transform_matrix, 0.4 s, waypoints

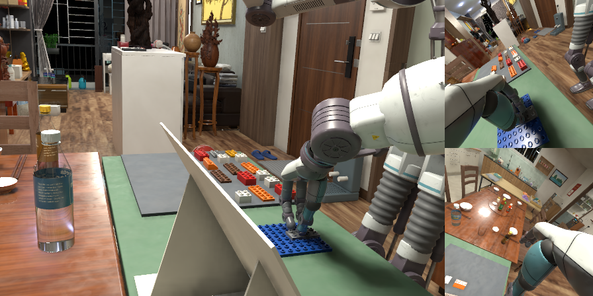R 638 -187 514, 0 0 -100, 100 0 0, 119, tips 21 -14 152, 30 130 154, 6 130 155. L 456 311 34, 0 0 -100, -16 99 0, 3, tips 20 -48 153, 34 -68 154, 10 -73 154. Camera 779 1088 398, -19 -95 -25, -98 18 5
right matrix: -0.001 1.000 0.000 0.638 1.000 0.001 -0.004 -0.187 -0.004 0.000 -1.000 0.514; gripper: 0.119; thumb: 0.021 -0.014 0.152; index: 0.030 0.130 0.154; middle: 0.006 0.130 0.155
left matrix: -0.987 -0.161 0.002 0.456 -0.161 0.987 0.000 0.311 -0.002 0.000 -1.000 0.034; gripper: 0.003; thumb: 0.020 -0.048 0.153; index: 0.034 -0.068 0.154; middle: 0.010 -0.073 0.154

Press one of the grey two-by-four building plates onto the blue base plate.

right matrix: -0.001 1.000 -0.002 0.639 1.000 0.001 -0.004 -0.187 -0.004 -0.002 -1.000 0.513
left matrix: -0.987 -0.161 0.002 0.456 -0.161 0.987 0.001 0.312 -0.002 0.001 -1.000 0.035; gripper: 0.007; thumb: 0.021 -0.043 0.153; index: 0.034 -0.073 0.154; middle: 0.010 -0.074 0.154
